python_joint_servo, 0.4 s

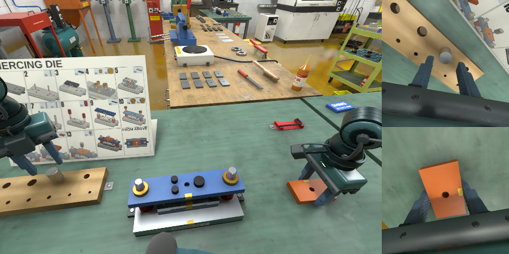R joints 88 90 -96 132 -96 83 135, 305 -352 16, 0 0 -100, 100 -5 0, 56. L joints 96 65 -91 112 -86 93 -104, 420 297 90, 1 1 -100, 49 -87 0, 42. Torso joints 338. Base. Head -8 40. Camera 113 -12 425, 76 -11 -64, -14 -99 0
right.servo_j([1.533, 1.564, -1.684, 2.296, -1.669, 1.455, 2.355])
right.gripper.move(0.056)
left.servo_j([1.684, 1.129, -1.591, 1.947, -1.505, 1.630, -1.807])
left.gripper.move(0.042)
torso.move(0.338)
base.move(0.000, 0.000, 0.000)
head.move(-0.140, 0.698)

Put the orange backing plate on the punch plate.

right.servo_j([1.567, 1.569, -1.636, 2.307, -1.615, 1.518, 2.261])
right.gripper.move(0.046)
left.servo_j([1.685, 1.130, -1.590, 1.950, -1.506, 1.631, -1.805])
head.move(-0.138, 0.699)
